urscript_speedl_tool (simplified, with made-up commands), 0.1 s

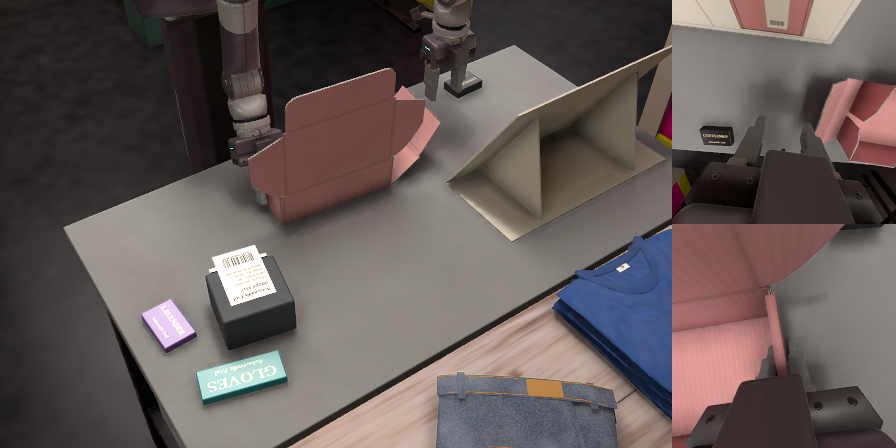R -143 1005 1081, 17 87 -45, -88 -7 -47, 16. L 204 900 1279, -1 100 0, -88 -1 -48, 51. Base. Camera 1029, -1 71 71, 100 1 0

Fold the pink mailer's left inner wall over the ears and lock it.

right: speedl(in_tool([0.000, 0.000, 0.000, 0.00, 0.00, 0.00]), a=5)
right: rq_move(219)
left: speedl(in_tool([0.000, 0.015, 0.127, 0.00, 0.00, 0.00]), a=5)
left: rq_move(118)
set_base([0.000, 0.000, 0.00])
